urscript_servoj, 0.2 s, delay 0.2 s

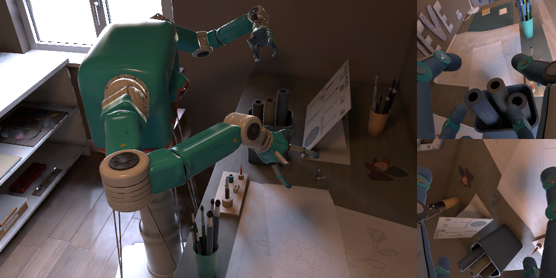R joints 30 93 -28 127 80 -44 -110, 455 -329 372, 61 36 -70, -78 43 -46, 126, tips 0 -73 123, 72 0 123, 0 73 123, -72 0 123. L joints 29 50 -2 100 -59 81 -119, 435 236 423, 3 -95 -30, -91 -15 38, 69, tips 0 41 123, 41 0 123, 0 -41 123, -41 0 123. Torso joints 544. Base. Camera 285 -1148 1031, -4 81 -59, 100 2 -4
servoj([0.5319, 1.6218, -0.4886, 2.2224, 1.3961, -0.7705, -1.9133]) # right
rq_move(0) # right
set_thumb([0.000, -0.073, 0.123]) # right
set_index([0.072, 0.000, 0.123]) # right
set_middle([0.000, 0.073, 0.123]) # right
set_ring([-0.072, 0.000, 0.123]) # right
servoj([0.5127, 0.8748, -0.0391, 1.7501, -1.0301, 1.4219, -2.0805]) # left
rq_move(115) # left
set_thumb([0.000, 0.041, 0.123]) # left
set_index([0.041, 0.000, 0.123]) # left
set_middle([0.000, -0.041, 0.123]) # left
set_ring([-0.041, 0.000, 0.123]) # left
set_torso([0.544])
set_base([0.000, 0.000, 0.0000])

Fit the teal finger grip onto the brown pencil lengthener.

servoj([0.5332, 1.6222, -0.4877, 2.2281, 1.3910, -0.7719, -1.9053]) # right
set_middle([0.000, 0.073, 0.124]) # right
servoj([0.5049, 0.8797, -0.0319, 1.7614, -1.0261, 1.4210, -2.0765]) # left
rq_move(114) # left
set_thumb([0.000, 0.042, 0.123]) # left
set_base([-0.003, 0.002, -0.0554])
